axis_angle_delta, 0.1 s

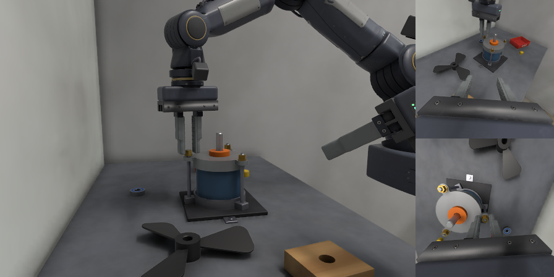R 573 -294 124, 0 0 -100, 100 -3 0, 20. L 443 -35 157, 35 -77 -53, -91 -41 0, 56. Base. Camera 790 268 235, -41 -90 -15, -91 42 -1

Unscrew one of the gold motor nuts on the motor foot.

right position: 0.0 0.0 0.0; rotation: 0.00 0.00 -1.00 28.0
left position: 0.0 0.0 0.0
base: 0.0 0.0 0.0
